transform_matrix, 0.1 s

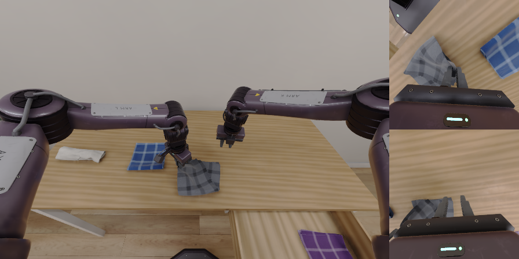R 575 -150 937, 15 1 -99, -11 -99 -3, 30. L 483 65 915, 0 0 -100, 71 70 0, 11. Base. Head 0 45. Camera 139 -1 1482, 70 0 -71, 0 -100 0
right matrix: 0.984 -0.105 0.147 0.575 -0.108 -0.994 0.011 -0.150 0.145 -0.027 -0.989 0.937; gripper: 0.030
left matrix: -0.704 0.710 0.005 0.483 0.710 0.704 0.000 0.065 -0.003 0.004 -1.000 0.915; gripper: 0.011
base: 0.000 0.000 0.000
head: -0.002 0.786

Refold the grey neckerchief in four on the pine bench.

right matrix: 0.987 -0.087 0.137 0.575 -0.089 -0.996 0.006 -0.144 0.135 -0.018 -0.991 0.937
left matrix: -0.584 0.812 -0.005 0.473 0.812 0.584 0.001 0.064 0.003 -0.004 -1.000 0.926; gripper: 0.006
head: -0.001 0.786
